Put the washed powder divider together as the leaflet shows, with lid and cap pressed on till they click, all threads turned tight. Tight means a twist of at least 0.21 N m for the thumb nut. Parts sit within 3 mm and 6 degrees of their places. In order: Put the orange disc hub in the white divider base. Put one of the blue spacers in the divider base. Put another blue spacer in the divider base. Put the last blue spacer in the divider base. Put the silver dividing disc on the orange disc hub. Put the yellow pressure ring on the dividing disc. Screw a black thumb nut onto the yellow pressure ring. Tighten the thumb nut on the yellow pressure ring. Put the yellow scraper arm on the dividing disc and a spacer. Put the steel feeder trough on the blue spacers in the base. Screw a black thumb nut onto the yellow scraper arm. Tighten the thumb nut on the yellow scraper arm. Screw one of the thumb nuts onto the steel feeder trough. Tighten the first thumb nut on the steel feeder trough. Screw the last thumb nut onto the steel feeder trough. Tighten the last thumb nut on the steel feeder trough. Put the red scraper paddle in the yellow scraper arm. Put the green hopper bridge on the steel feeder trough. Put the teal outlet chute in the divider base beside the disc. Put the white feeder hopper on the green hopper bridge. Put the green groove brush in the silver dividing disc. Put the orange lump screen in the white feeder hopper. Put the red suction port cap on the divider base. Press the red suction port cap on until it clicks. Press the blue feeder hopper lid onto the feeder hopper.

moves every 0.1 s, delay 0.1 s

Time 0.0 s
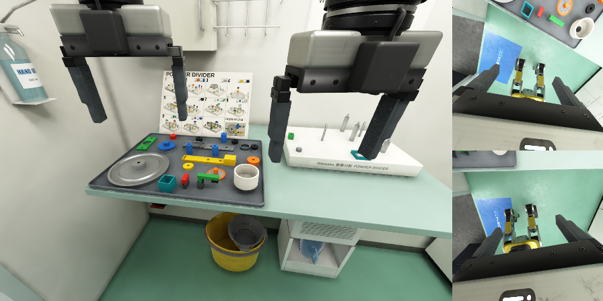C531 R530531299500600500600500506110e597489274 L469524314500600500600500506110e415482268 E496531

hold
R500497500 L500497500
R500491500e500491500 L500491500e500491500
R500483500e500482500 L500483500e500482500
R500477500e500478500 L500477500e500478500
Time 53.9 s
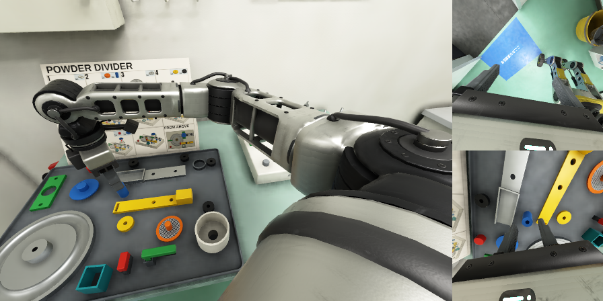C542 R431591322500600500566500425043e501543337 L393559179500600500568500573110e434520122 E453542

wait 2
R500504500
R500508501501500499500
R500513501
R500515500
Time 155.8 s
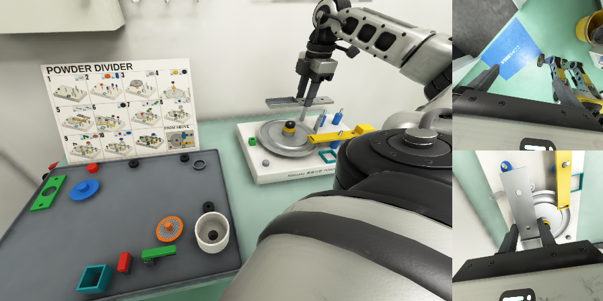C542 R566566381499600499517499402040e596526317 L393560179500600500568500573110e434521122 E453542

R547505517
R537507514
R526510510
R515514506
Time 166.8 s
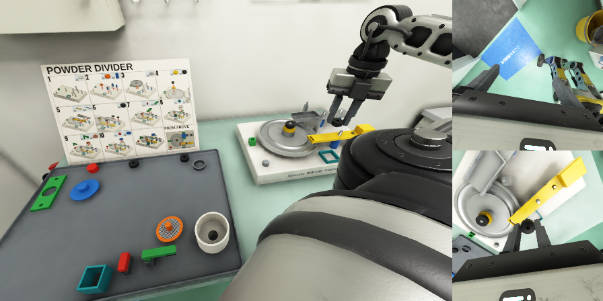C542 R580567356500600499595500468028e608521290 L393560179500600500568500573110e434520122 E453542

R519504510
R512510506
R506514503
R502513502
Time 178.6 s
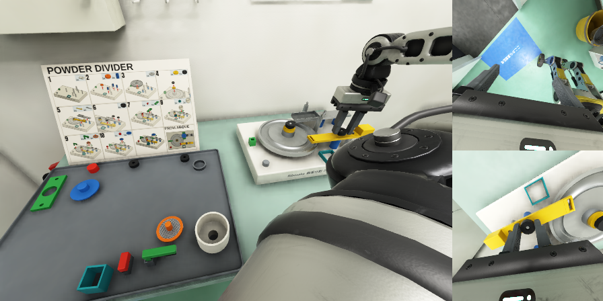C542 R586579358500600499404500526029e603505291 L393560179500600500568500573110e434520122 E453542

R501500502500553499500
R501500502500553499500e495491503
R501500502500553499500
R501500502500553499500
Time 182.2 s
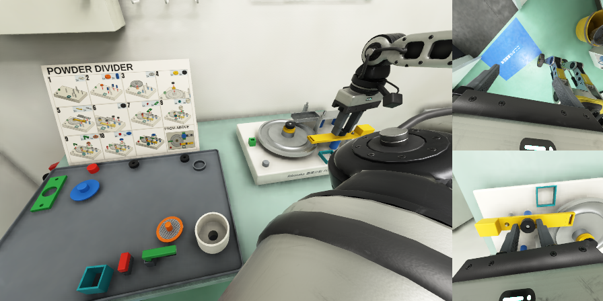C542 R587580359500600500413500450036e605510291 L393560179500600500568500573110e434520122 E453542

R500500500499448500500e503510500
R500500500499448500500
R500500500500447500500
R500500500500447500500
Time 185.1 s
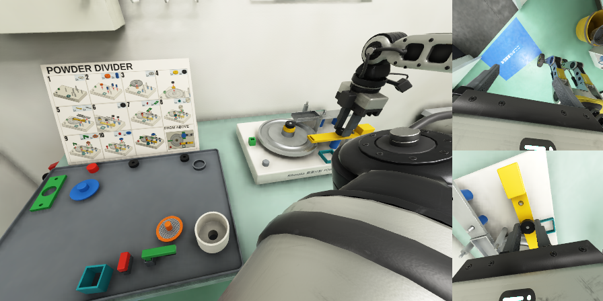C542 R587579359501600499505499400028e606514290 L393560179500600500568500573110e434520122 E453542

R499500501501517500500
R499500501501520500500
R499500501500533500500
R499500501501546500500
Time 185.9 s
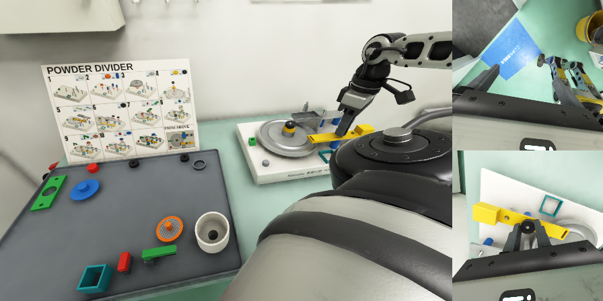C542 R587579358500600499414500450028e605509291 L393560179500600500568500573110e434520122 E453542

R500500502501553499500
R500500502501549499500
R500500502501536499500
R500500502500524499500
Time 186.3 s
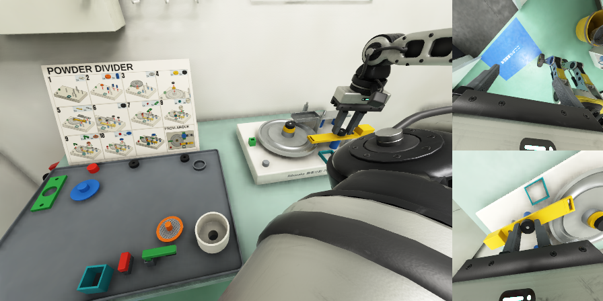C542 R586579358500600499402500521028e603506291 L393560179500600500568500573110e434520122 E453542

R501500502500519499500e499499501
R501500502500517499500
R501500502501517499500
R501500502501521499500
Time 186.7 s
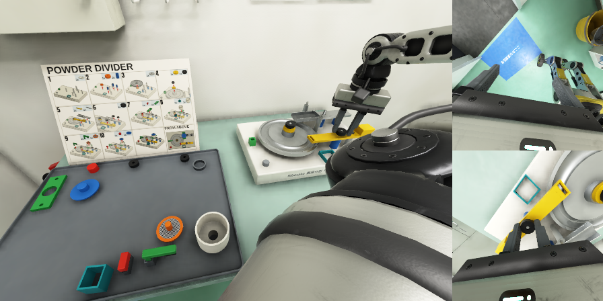C542 R586579358500600499412500548028e603505291 L393560179500600500568500573110e434520122 E453542

R501500502500534499500
R501500502500546500500e496492503
R501500502500551499500
R501500502500553499500
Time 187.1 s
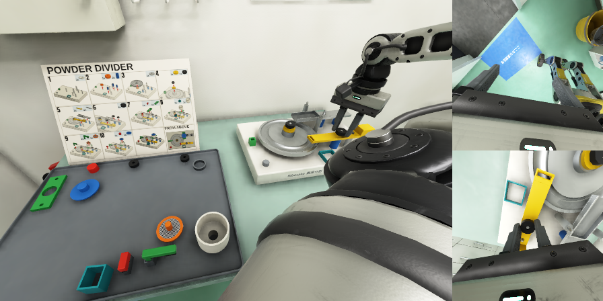C542 R586579358500600499451500587028e601501292 L393560179500600500568500573110e434520122 E453542

R501500502500553499500e493489503
R501500501500553499500
R501500501500553499500
R501501501500553499500e492488504
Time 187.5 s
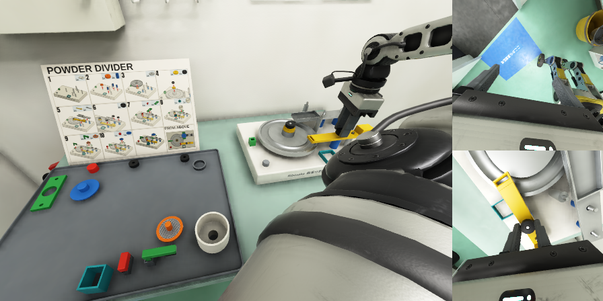C542 R586579359500600499529501596028e597495294 L393560179500600500568500573110e434520122 E453542

R501501501500553499500
R501501501501548500500
R501500500501528499500
R501500500500509499500
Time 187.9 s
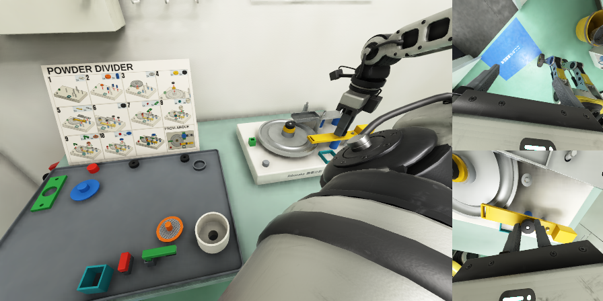C542 R586580359500600500585500553028e594491295 L393560179500600500568500573110e434520122 E453542

hold
hold
hold
R501500500500500500510
R501500500500500500508
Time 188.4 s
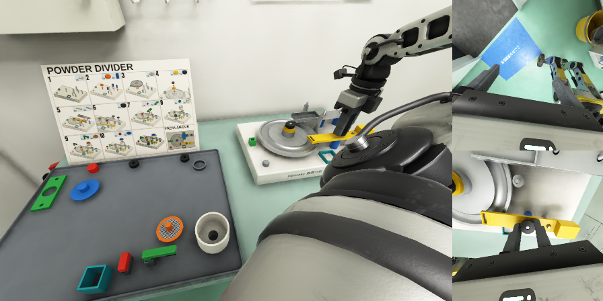C542 R587579359500600500587500550030e594491295 L393560179500600500568500573110e434520122 E453542

hold
hold
hold
R499500500500486500500
R500501500500465500500e509511496
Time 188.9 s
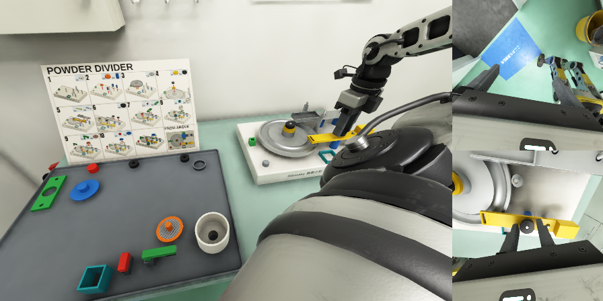C542 R587579359500600500585500552036e594492295 L393560179500600500568500573110e434520122 E453542

R500501500500451500500
R500500500500448500500
R499500500500447500500
R500500500500447500500e509515496
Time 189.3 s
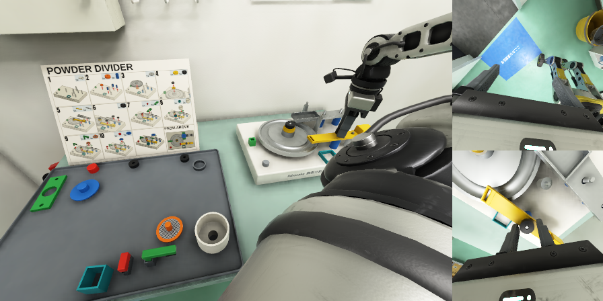C542 R587580359500600500530500595036e598497293 L393560179500600500568500573110e434520122 E453542

R500500500500447500500
R500500500500448500500
R500500500500448500500
R500500500500447500500e506512498
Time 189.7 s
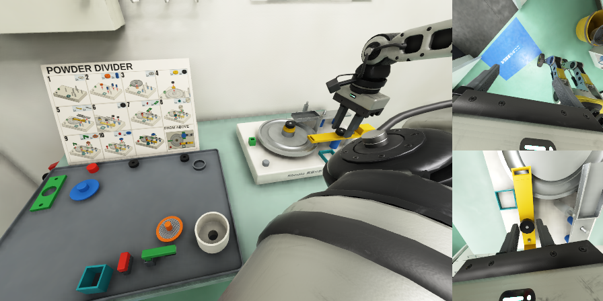C542 R587579359500600500453500588036e601502292 L393560179500600500568500573110e434520122 E453542

R500500500500447500500
R500500500499447500500
R500500500499447500500
R500500500500447500500e505511498
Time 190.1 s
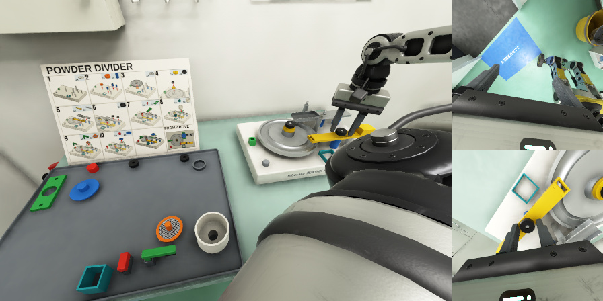C542 R587579359501600499404501527036e603506291 L393560179500600500568500573110e434520122 E453542

R500500500500448501500
R500500500500448501500
R500500500500447500500
R500500500500447500500e503510500
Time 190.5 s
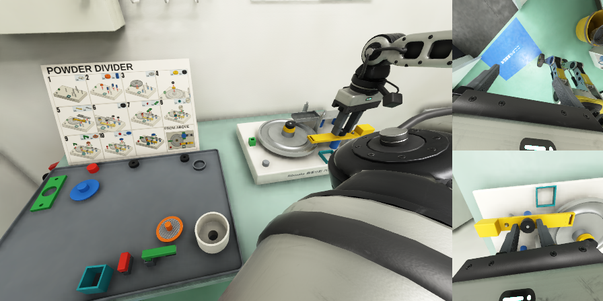C542 R587579359500600500413500450036e605510291 L393560179500600500568500573110e434520122 E453542

R500500500500447500500
R500500500500447500500
R500500500500447500500
R500500500500447500500e502509501
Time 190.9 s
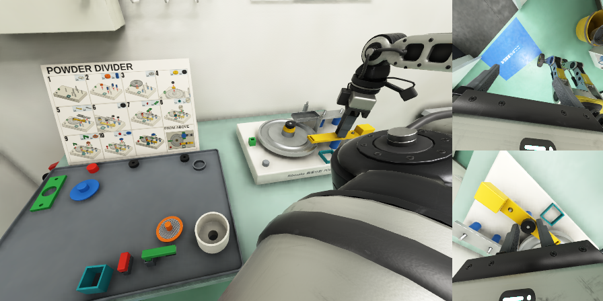C542 R587579359500600500476500403036e606513290 L393560179500600500568500573110e434520122 E453542

R500500500499447500500
R500500500499448500500
R500500500500448500500
R500500500500447501500e502508499
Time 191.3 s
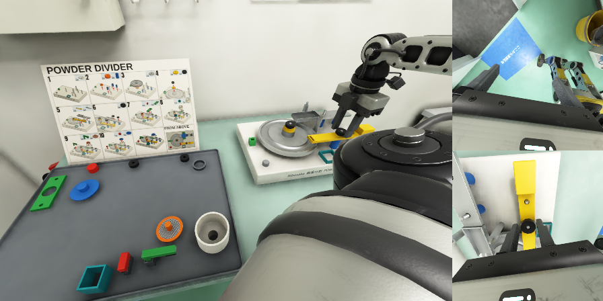C542 R587579359501600500552499415036e607516290 L393560179500600500568500573110e434520122 E453542

R501500500500447500500
R500500500500447500500
R500500500499461500500
R500500500500483500500
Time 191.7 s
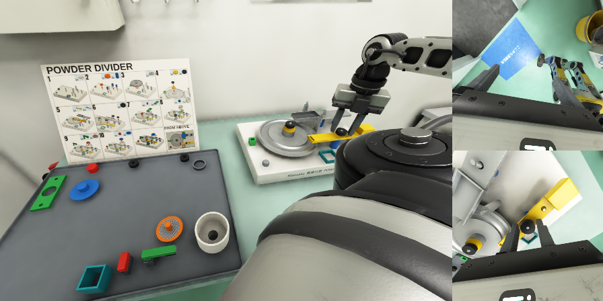C542 R587579359500600500595500468036e607518290 L393560179500600500568500573110e434520122 E453542

R500500500500496500500
R500500500500500500480
hold
hold
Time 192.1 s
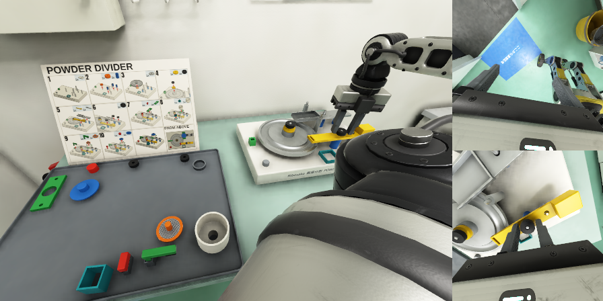C542 R587579359500600500599500484027e607518290 L393560179500600500568500573110e434520122 E453542

hold
hold
R500500500500514500500e501503499
R500500500500535500500
R500500500500548500500
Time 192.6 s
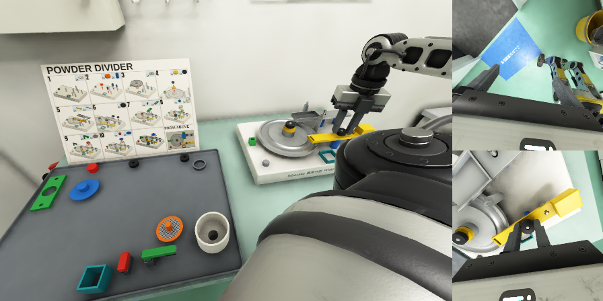C542 R587579359500600500595500468027e607518290 L393560179500600500568500573110e434520122 E453542

R500500500500552500500
R500500500500553500500e499496500
R500500500500553499500
R499500501500553499500
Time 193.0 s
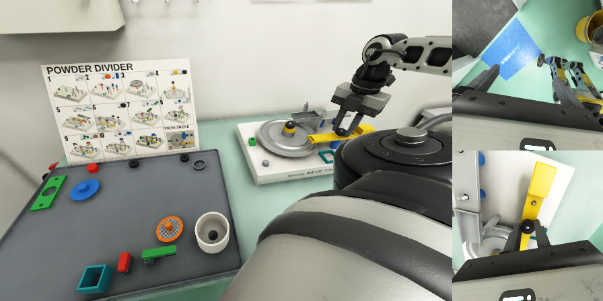C542 R587579359500600500545500410027e607515290 L393560179500600500568500573110e434520122 E453542

R499500501500553500500e499495500
R499500501501553500500
R499500501501553500500
R499500501501553500500e498494501
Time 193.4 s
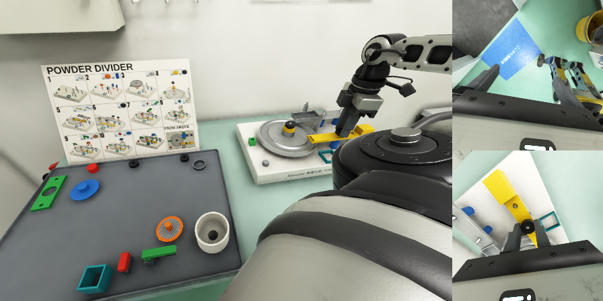C542 R587580358500600499467499406027e606513290 L393560179500600500568500573110e434520122 E453542

R499500502501553500500
R499500502501553499500
R500500502500552499500e497493502
R500500502501552499500
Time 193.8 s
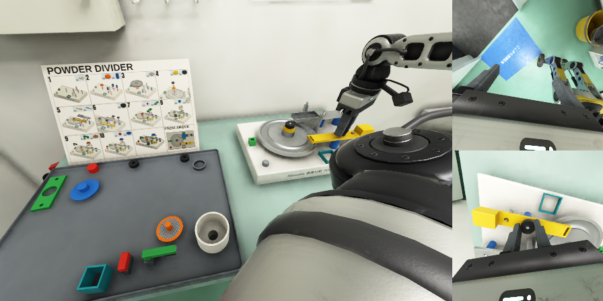C542 R587580358500600499409500458027e605510291 L393560179500600500568500573110e434521122 E453542

R500500502501553499500
R500500502501553499500e497492502
R500500502500553499500
R501500502500553499500
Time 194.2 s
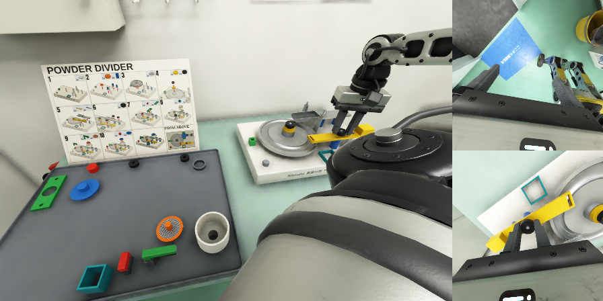C542 R586580358500600499406500535027e603506291 L393560179500600500568500573110e434520122 E453542

R501500502500553499500
R501500502500553499500e495491503
R501500502500553499500
R501500502500553499500
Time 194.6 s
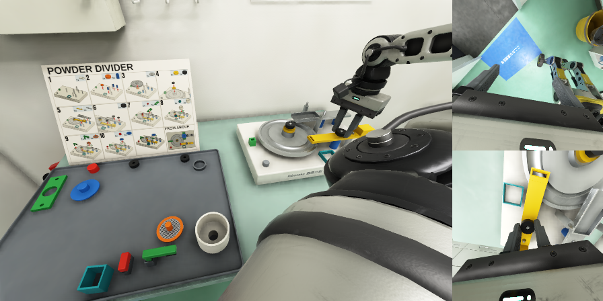C542 R586580358499600500460500592027e601501292 L393560179500600500568500573110e434520122 E453542

R501500501500553499500e493489504
R501500501500553499500
R501501501500553499500
R501501501500553499500e491488505
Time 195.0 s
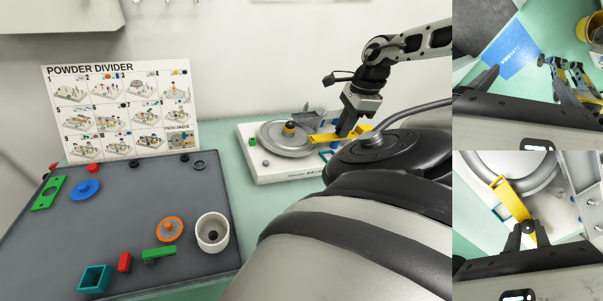C542 R586580359500600500538500593027e598496294 L393560179500600500568500573110e434520122 E453542

R501501501500552499500
R501501500500539500500
R501500500500518499500
hold
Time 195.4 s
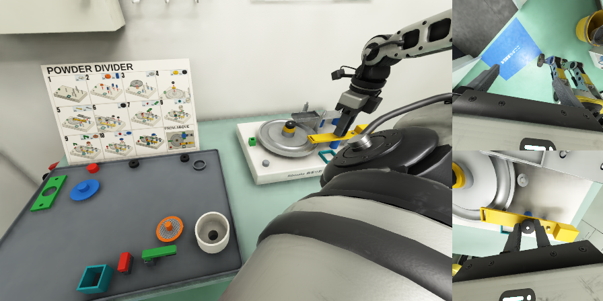C542 R587580359500600500586500551027e595492295 L393560179500600500568500573110e434520122 E453542

hold
R501500500500500500510
R501500500500500500509
hold
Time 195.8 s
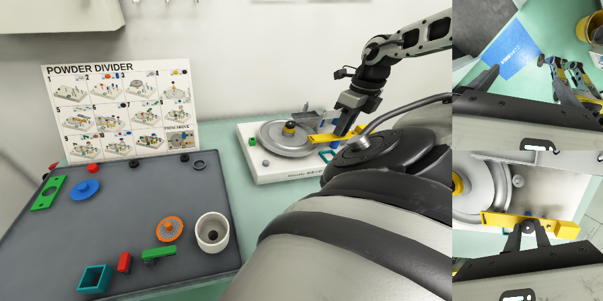C542 R586580359500600500586500550029e595492295 L393560179500600500568500573110e434520122 E453542

hold
hold
R500500500500486500500
R500500500500464500500
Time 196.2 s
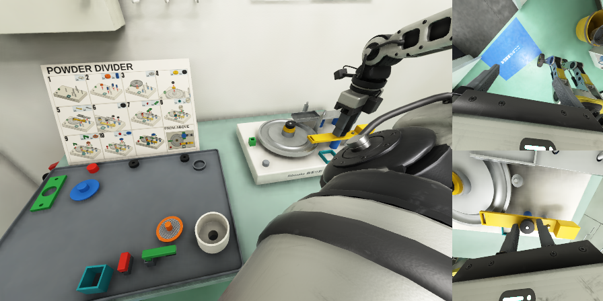C542 R587580359500600500582500557036e595492295 L393560179500600500568500573110e434520122 E453542

R500501500500451500500e510514496
R500501500500448500500
R500500500500448500500
R499500500500447500500e508513497
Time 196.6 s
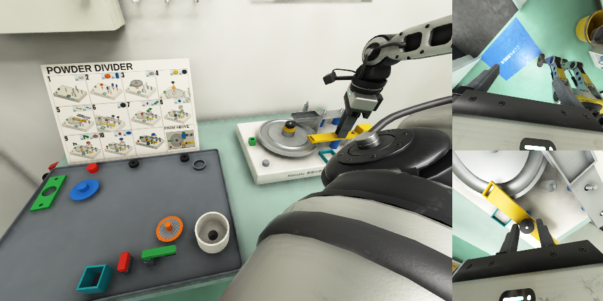C542 R587580359500600500529500596036e598497293 L393560179500600500568500573110e434520122 E453542

R499500500500447500500
R500500500500447500500
R501500500500447500500e506512498
R500500500500448500500
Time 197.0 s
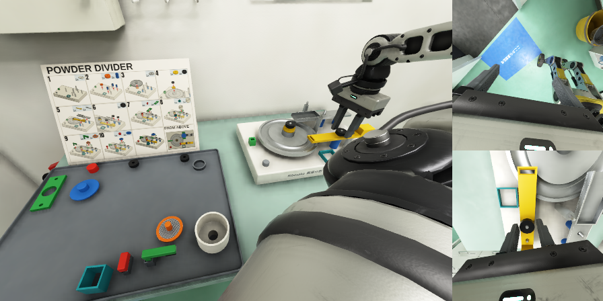C542 R587580359500600500443500582036e602503292 L393560179500600500568500573110e434520122 E453542

R500500500500448500500
R500500500500447500500
R500500500500447500500e505511499
R500500500500447500500
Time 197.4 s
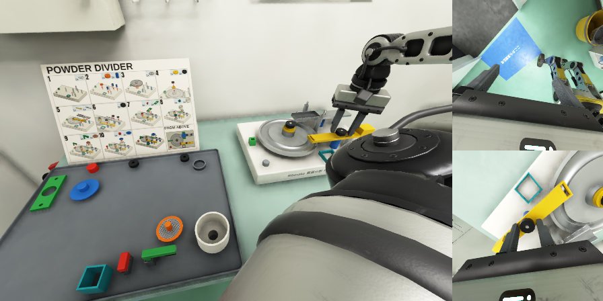C542 R587580359500600500401500517036e604507291 L393560179500600500568500573110e434520122 E453542

R500500500500447500500
R500500500500448500500e503509499
R500500500500448500500
R500500500500447500500
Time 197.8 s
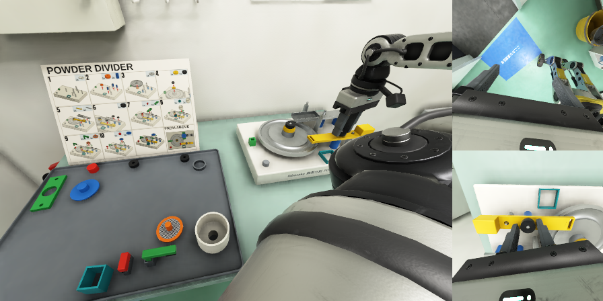C542 R587580359500600500419500442036e605511290 L393560179500600500568500573110e434520122 E453542

R500500500500447500500e502508501
R500500500499447500500
R500500500499447500500
R500500500500447500500e502508500
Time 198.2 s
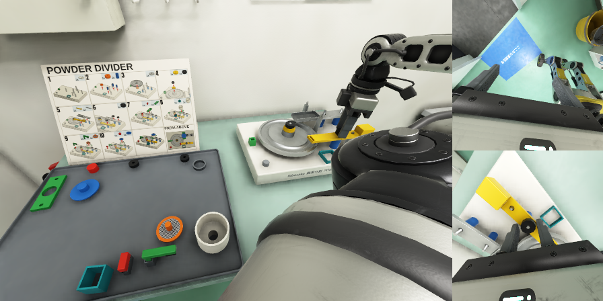C542 R587580359500600500476500403036e606513290 L393560179500600500568500573110e434520122 E453542

R500500500500448500500
R500500500500448501500
R500500500500447500500
R500500500500447500500e502508499
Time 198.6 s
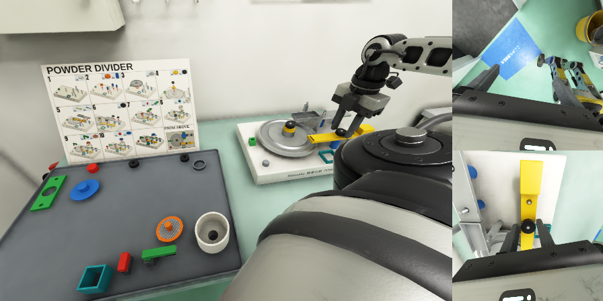C542 R587580359500600500561500420036e607516290 L393560179500600500568500573110e434520122 E453542

R500500500499447500500
R500500500499448500500
R500500500500461500500
R500500500500482500500
